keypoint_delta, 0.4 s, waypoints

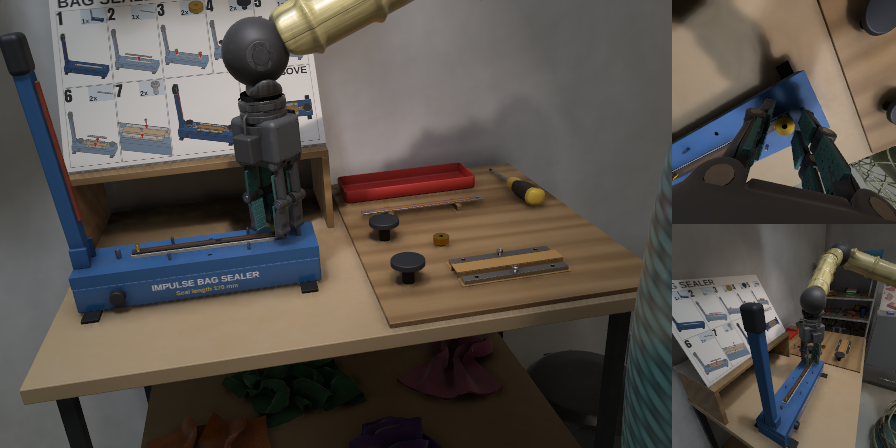R -110 341 832, 1 100 1, 80 0 -60, 33. Base. Camera 435, -3 40 92, 100 7 0

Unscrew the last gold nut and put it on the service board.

R501500499524499479473500522 B500500500
